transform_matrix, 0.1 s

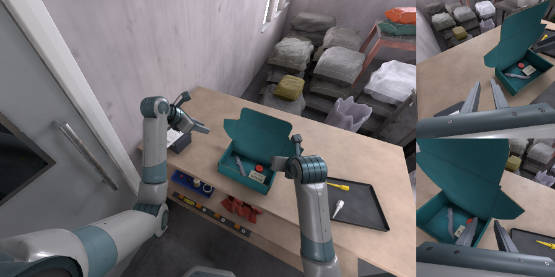R 590 -214 122, 63 0 -78, 1 -100 1, 48. L 668 108 189, 46 -50 -73, -73 -68 0, 30. Base. Camera 133 11 738, 66 10 -75, 14 -99 0
right matrix: 0.775 0.012 0.631 0.590 0.017 -1.000 -0.001 -0.214 0.631 0.012 -0.775 0.122; gripper: 0.048
left matrix: 0.499 -0.732 0.465 0.668 -0.535 -0.681 -0.499 0.108 0.682 0.000 -0.731 0.189; gripper: 0.030
base: 0.000 0.000 0.000

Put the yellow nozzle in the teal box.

right matrix: 0.765 0.220 0.606 0.568 0.186 -0.975 0.120 -0.267 0.617 0.020 -0.786 0.123
left matrix: 0.499 -0.732 0.465 0.668 -0.536 -0.682 -0.498 0.108 0.681 -0.001 -0.732 0.189
